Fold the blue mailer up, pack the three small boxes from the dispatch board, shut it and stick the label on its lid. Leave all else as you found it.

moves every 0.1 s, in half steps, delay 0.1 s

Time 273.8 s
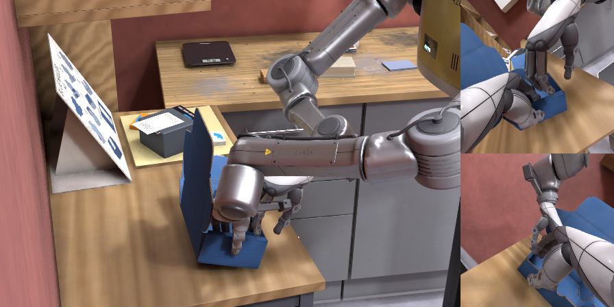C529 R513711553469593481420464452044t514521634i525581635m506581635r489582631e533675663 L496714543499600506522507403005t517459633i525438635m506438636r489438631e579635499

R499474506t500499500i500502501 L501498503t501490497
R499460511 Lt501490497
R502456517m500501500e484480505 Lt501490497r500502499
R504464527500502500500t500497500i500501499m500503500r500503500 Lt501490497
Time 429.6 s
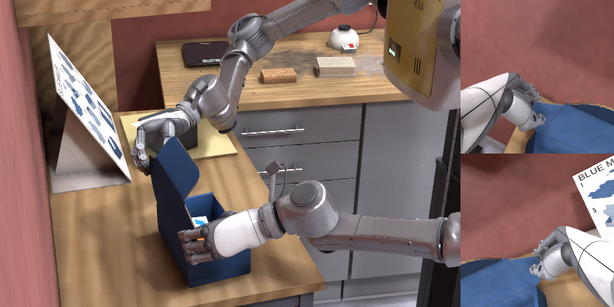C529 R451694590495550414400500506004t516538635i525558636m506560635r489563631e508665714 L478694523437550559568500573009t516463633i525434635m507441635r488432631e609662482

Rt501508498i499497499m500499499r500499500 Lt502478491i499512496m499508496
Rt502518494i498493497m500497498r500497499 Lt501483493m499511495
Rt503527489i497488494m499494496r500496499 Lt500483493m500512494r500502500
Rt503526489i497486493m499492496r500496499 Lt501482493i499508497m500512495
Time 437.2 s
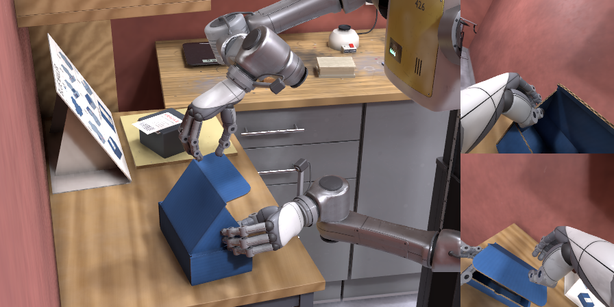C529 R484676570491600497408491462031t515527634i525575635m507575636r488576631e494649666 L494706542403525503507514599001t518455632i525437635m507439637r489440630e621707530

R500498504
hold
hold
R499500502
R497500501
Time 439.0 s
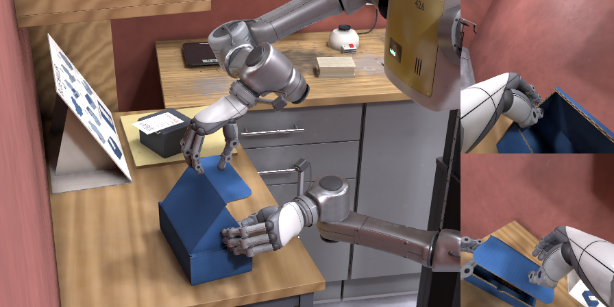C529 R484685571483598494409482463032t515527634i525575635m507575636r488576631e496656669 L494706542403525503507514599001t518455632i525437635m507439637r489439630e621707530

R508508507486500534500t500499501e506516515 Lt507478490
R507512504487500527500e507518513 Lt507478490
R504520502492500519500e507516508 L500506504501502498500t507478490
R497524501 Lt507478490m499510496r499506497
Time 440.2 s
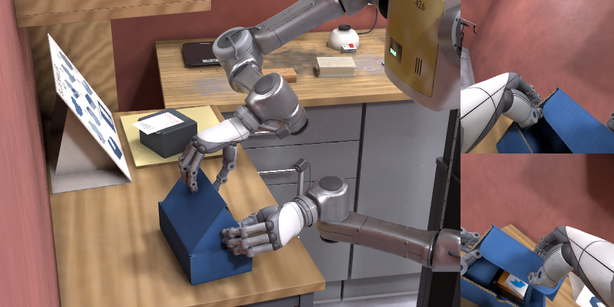C529 R481695570476596490411474464036t514524634i525576635m507576636r488576631e499661671 L494706542403525503507515599000t518454632i524437635m507439638r489439630e621707530

R499504502r500499500 Lt508478489
Rt501507499i500497499m500497499r500495500 Lt508478489
Rt501509498i500496499r500494500 Lt504489496i499506498m499505498r500503498
Rt501509498 L502506505t500501500i500501500m500501500r500501500
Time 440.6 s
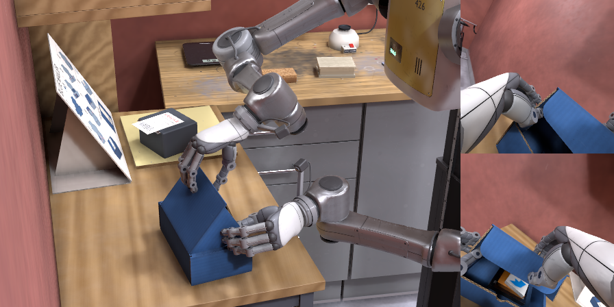C529 R481695569475596490411473464034t514525634i525575635m507575635r488573632e499661671 L494706542403525503507514599001t518455632i524436636m506439638r489439630e621707530

Rt500508499r500498499 L503504504i500499500m500499500r500499500
Rt500508499r500498499
Rt500508499 L503502504
Rt500507499r500499500
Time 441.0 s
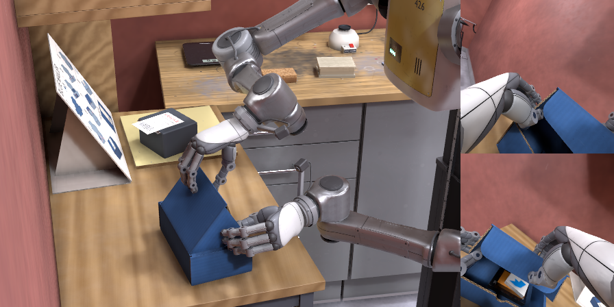C529 R481695569475596490411473464033t514525634i525574635m507575635r488573631e499661671 L494706542403526504507514599004t518456632i525434636m507437638r489438630e621707530

Rt500507499 L503500504t500503500i500497500m500497500r500496500
Rt500507499 Lt498510500i500493499m500491498r499493500
Rt500507499 L509498505t499506500i500497499m500495498r499494501
Rt500506499 L517496507t499507501i500496500m500495499r500494501
Rt500505499i499499500m500499500 L527494510t499505501
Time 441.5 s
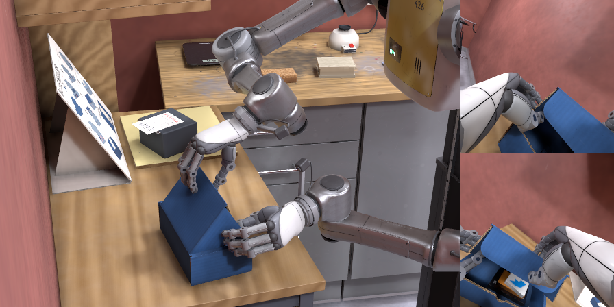C529 R481695569475596490411473464033t514525634i525574635m507574635r488573631e499661671 L496706543404526504508514599017t516463632i525429635m507431636r489431631e623707530

Rt500505499 L534494509t499506501i500497500m500497499r500496500
R504506505499500506500t500504499i500499500 L540490501t499505501i500498500e532494488
R512514507494500515500t500504499e506512506 L545486488i500499500
R518520510491502520500t500505499e510520507 L542482468i500501500
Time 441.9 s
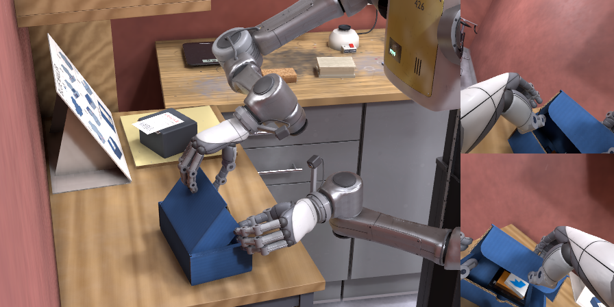C529 R481696570472595489412470464033t514525634i525575635m507575635r488573632e499662671 L503704543404526504508514599027t515470634i525426635m507428635r489427631e631706528

R519522510490502522500t500507499i500497500 L535478453
R518524510490500522500t500508499 L528480449e542486486
R518526510490500522500t500507499m500498500 L521484457e541496509
R519526510492500523500t500507498 L514488474e528500515
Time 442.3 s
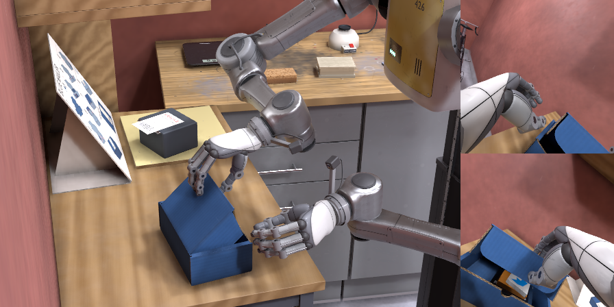C529 R484700571457588483418453467033t514526634i525575635m507575635r488574632e502667673 L510701533404526504508513599027t515471634i525427635m507427635r489427631e640702525

R519526510492500523500t500505499i499497499 L507494490e511502508
R518524510490500522500t499503499i499498499m500498499 L503498499
R519524508491500520500t499502500
R516518509496500507500t500501500i500499500m500499500r500499500
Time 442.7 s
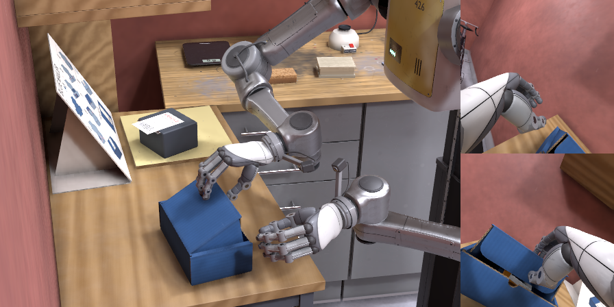C529 R487704572443579477427438471034t514526634i524576635m507576636r488574632e506673673 L511700531404526504508514599027t515471634i525427635m507427635r489427631e642703526

R508506507506500485500t500501500i501500500m500500501r500499500
R502498505512500470500t500501499i500501500m500501500r500501500e489484503
R500496504513500464500t500501499i500501500r500501500
R501498503514500466500i500499500
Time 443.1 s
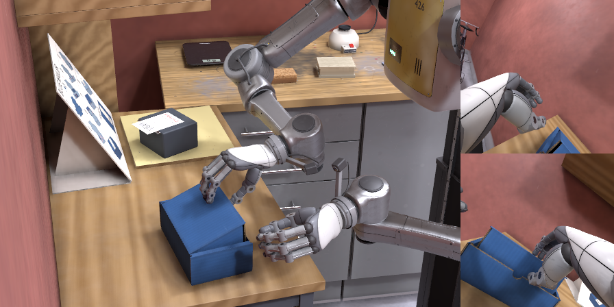C529 R489706573453586481420449468038t514524634i525578636m507579636r488575632e504671674 L512700531404526504508514599027t515471634i525427635m507427635r489427631e642703526

R503500504510500473500i500499500m500499500
R504500505509500480500t499496500i500504500m500503500r500505500
R508502507508500481500t499493501i500508500m500506499r500510499e495490497
R509506505505500487500t499496501i500504500m499503499r500506499e496494498
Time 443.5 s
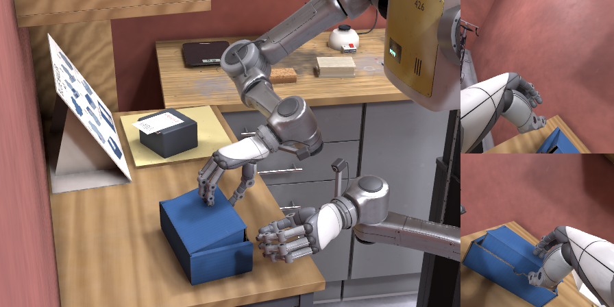C529 R490707574472595489412470464046t514521634i525582636m507584636r488580632e503669674 L511700531404526504508514599027t515471634i525427635m507427635r489427631e642702526

R507512504502500492500t499496500i500503500m499503499r500505499e500502500
R506518506m499500500
R506520506501500498500i500501500
R504520505t500499500
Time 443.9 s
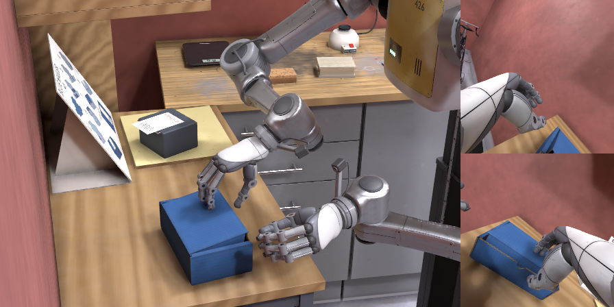C529 R492710574475596490411474464053t513517634i525585636m506588635r488585631e504670674 L511700531404526504508514599027t515471634i525427635m507427635r489427631e642703526

R503520504m500498500
R503516504m500497499
Rm500496499
hold
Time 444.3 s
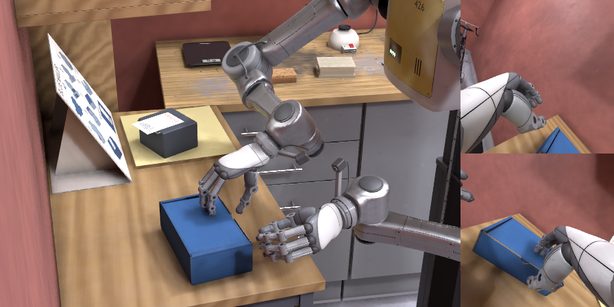C529 R492713575475596490411474464053t513517634i525586636m506586635r488585631e505672675 L512700531404526504508514599027t515471634i525427635m507427635r489427631e642703526

Rm500496500
Ri499498499
R501490503
R500468504e489484499
R496448512m500500501e482472504
